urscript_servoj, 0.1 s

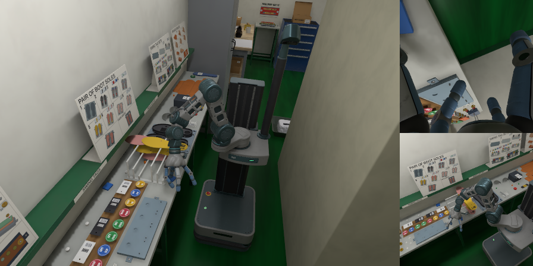R joints 38 21 13 129 -35 25 -67, 509 -288 921, 51 16 -84, 75 40 53, 160, tips 0 -127 135, 100 0 154, 0 72 158, -14 0 158. Torso joints 578. Base. Camera 1372 -44 1855, -82 -13 -56, -19 98 5
servoj([0.6643, 0.3738, 0.2341, 2.2535, -0.6156, 0.4286, -1.1757])
rq_move(0)
set_thumb([0.000, -0.127, 0.135])
set_index([0.100, 0.000, 0.154])
set_middle([0.000, 0.072, 0.158])
set_ring([-0.014, 0.000, 0.158])
set_torso([0.578])
set_base([0.000, 0.000, 0.0000])

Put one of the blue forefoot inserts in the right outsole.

servoj([0.6347, 0.3691, 0.2465, 2.2616, -0.6241, 0.3838, -1.1466])
set_thumb([0.000, -0.123, 0.139])
set_middle([0.000, 0.073, 0.158])
set_ring([-0.014, 0.000, 0.157])
set_base([0.000, 0.000, 0.0001])
